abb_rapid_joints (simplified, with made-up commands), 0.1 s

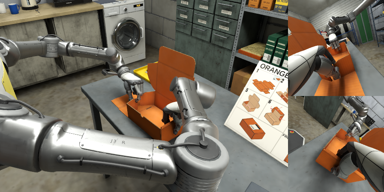R joints 65 54 -66 101 106 -59 -46, 611 -141 49, 0 -2 -100, -11 99 -2, 10, tips 16 34 134, 25 60 133, 7 60 133, -12 53 70. L joints 49 57 -55 101 127 -41 -47, 587 104 51, -14 -50 -86, -30 85 -44, 0, tips 19 -46 122, 19 -62 125, 7 -48 68, -11 -47 60. Torso joints 671. Base. Camera 155 -675 667, 44 71 -55, 84 -54 -3
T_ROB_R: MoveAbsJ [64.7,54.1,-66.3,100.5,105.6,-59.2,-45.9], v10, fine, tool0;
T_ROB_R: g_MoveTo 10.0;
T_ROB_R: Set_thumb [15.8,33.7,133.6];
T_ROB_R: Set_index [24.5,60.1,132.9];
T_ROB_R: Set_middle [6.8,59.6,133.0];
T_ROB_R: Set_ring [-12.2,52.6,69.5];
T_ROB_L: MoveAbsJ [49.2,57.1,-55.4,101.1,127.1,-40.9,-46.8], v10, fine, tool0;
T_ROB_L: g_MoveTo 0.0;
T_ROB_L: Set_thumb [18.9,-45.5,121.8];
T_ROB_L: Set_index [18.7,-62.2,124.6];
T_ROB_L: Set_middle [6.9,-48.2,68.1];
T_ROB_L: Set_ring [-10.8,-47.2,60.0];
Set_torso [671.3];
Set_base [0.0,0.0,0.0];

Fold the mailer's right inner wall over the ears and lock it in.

T_ROB_R: MoveAbsJ [59.9,54.9,-60.3,97.6,114.0,-57.8,-54.3], v300, fine, tool0;
T_ROB_R: g_MoveTo 0.0;
T_ROB_R: Set_thumb [16.2,62.9,122.1];
T_ROB_R: Set_index [23.6,55.2,131.4];
T_ROB_R: Set_middle [5.8,55.1,130.2];
T_ROB_R: Set_ring [-11.8,49.9,66.2];
T_ROB_L: MoveAbsJ [48.6,56.9,-55.1,100.9,127.2,-41.1,-47.7], v30, fine, tool0;
T_ROB_L: Set_thumb [14.8,-61.3,116.9];
T_ROB_L: Set_index [25.0,-35.5,103.8];
T_ROB_L: Set_middle [6.9,-47.7,68.6];
T_ROB_L: Set_ring [-10.8,-46.5,60.4];
